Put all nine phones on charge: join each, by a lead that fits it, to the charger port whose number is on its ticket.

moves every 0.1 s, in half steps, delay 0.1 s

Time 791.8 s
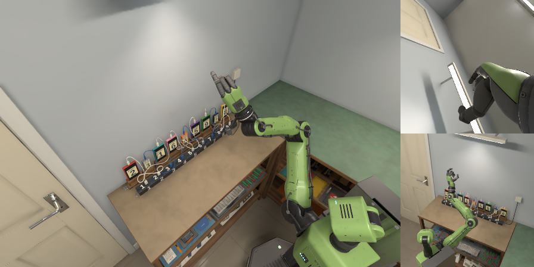C546 R515591403450457575475424440042t515508617i515585618m506544574r490540566e606664408

hold
R501500497
hold
hold
hold
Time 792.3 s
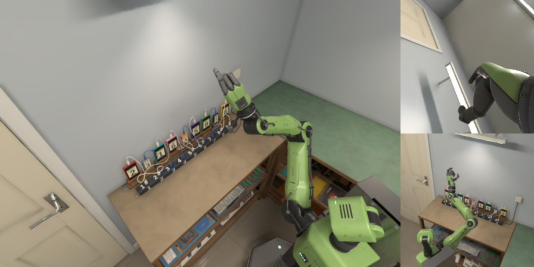C546 R516590402450456575476424439042t515508617i515585618m506544574r490540566e607664407

R499500498
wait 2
E491497
E468488
E436475
E410465
E403463
E419469
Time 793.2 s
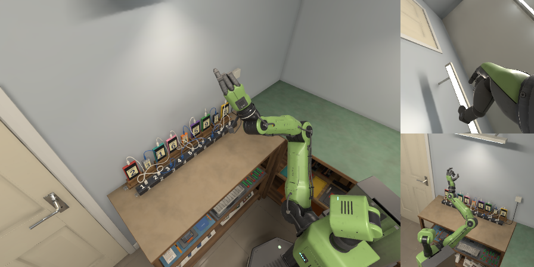C546 R516590402450456575476424439042t515508617i515585618m506544574r490540566e607664407

hold
hold
hold
hold
hold
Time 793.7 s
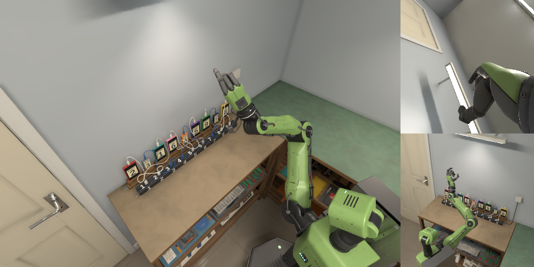C546 R516590402450456575476424439042t515508617i515585618m506544574r490540566e607664407

hold
hold
hold
hold
hold
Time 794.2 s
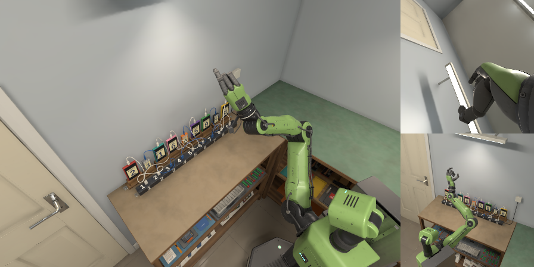C546 R516590402450456575476424439042t515508617i515585618m506544574r490540566e607664407

hold
hold
hold
hold
hold
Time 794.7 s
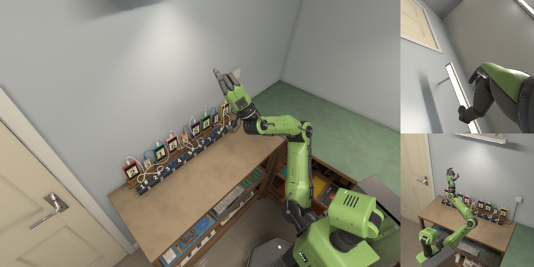C546 R516590402450456575476424439042t515508617i515585618m506544574r490540566e607664407

done
